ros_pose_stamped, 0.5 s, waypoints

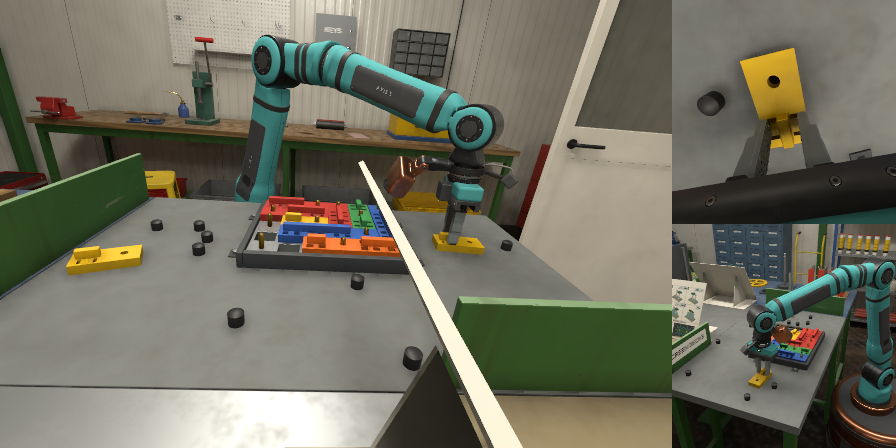R 671 331 31, 0 0 -100, 89 -46 0, 29. Camera 1130 -166 303, -83 40 -39, 40 91 7
pose: {position: {x: 0.6711, y: 0.3308, z: 0.0307}, orientation: {x: 0.853, y: 0.522, z: 0.001, w: 0.000}}
gripper: {position: 0.0294}

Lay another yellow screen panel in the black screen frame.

pose: {position: {x: 0.6716, y: 0.3303, z: 0.0299}, orientation: {x: 0.853, y: 0.522, z: 0.001, w: 0.001}}
gripper: {position: 0.0004}
